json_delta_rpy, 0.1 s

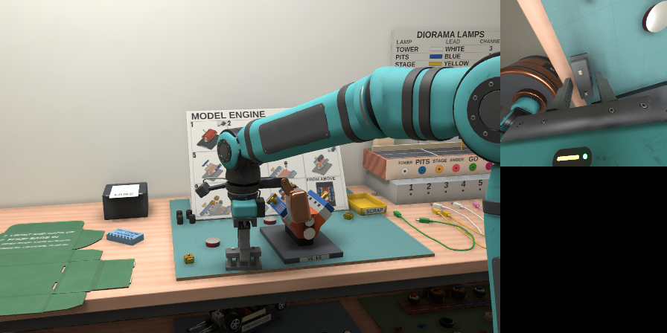R 506 452 48, 0 0 -100, 97 24 0, 43. Camera -433 289 473, 96 15 -24, 15 -99 -1

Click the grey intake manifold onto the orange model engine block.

{"arm": {"grip": 0.14}}
